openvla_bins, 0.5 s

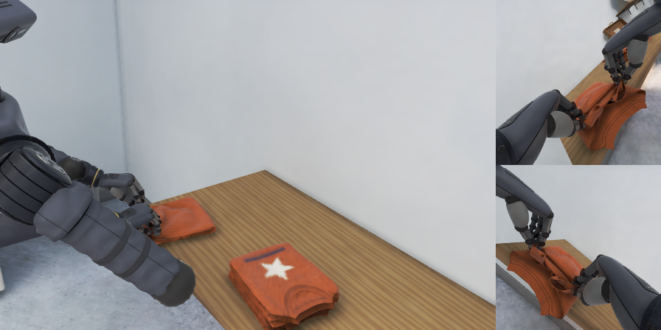R -281 185 1256, 30 61 73, 59 -72 36, 0, tips 13 41 124, 22 51 126, 4 53 126, -13 47 121, -27 49 109. L -344 126 1369, 48 79 40, -88 45 17, 0, tips 15 -43 125, 22 -56 127, 3 -50 125, -13 -47 122, -28 -49 109. Base. Camera 769, 6 -90 -43

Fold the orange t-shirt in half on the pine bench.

123 131 126 132 131 126 0 128 128 128 128 128 128 128 128 128 128 128 128 128 128 128 123 130 127 129 128 120 0 128 128 128 128 128 128 128 128 128 128 128 128 128 128 128 128 128 128
